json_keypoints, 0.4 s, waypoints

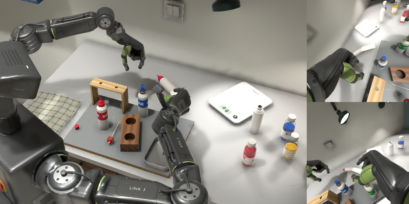R 547 -118 221, 35 82 -45, 94 -34 11, 23, tips 15 20 124, 15 74 126, 6 44 74, -10 40 66, -22 39 59. L 597 114 188, -22 -19 -96, -92 38 13, 23, tips 15 -21 124, 15 -73 126, 6 -43 74, -10 -40 66, -21 -38 59. Base. Camera -291 -846 1187, 53 51 -67, 69 -72 0
{"right": {"points": [505.1, -216.7, 275.5, 526.5, -110.8, 218.9, 567.1, -125.4, 223.5], "thumb": [15.3, 20.2, 124.2], "index": [15.2, 73.6, 125.6], "middle": [6.4, 43.5, 74.0], "ring": [-9.7, 40.0, 66.4], "little": [-21.6, 39.3, 59.5]}, "left": {"points": [623.7, 136.5, 302.8, 577.9, 122.4, 190.7, 617.1, 106.1, 184.9], "thumb": [14.8, -20.6, 124.1], "index": [14.8, -73.4, 125.6], "middle": [6.3, -43.4, 73.7], "ring": [-9.7, -40.3, 65.8], "little": [-21.0, -38.5, 59.0]}, "base": [0.0, 0.0, 0.000]}

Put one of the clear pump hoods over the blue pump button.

{"right": {"points": [505.1, -216.4, 275.8, 526.2, -110.5, 219.0, 567.3, -125.2, 223.8], "thumb": [15.4, 20.2, 124.2], "index": [15.1, 73.4, 125.6], "middle": [6.3, 43.7, 73.3], "little": [-21.4, 39.4, 59.5]}, "left": {"points": [624.5, 176.7, 235.8, 560.6, 166.7, 132.5, 589.2, 135.0, 126.8], "thumb": [14.9, -20.3, 124.1], "index": [14.7, -73.1, 125.6], "middle": [6.3, -43.6, 73.9], "ring": [-9.9, -40.4, 65.5], "little": [-20.7, -38.5, 59.1]}}
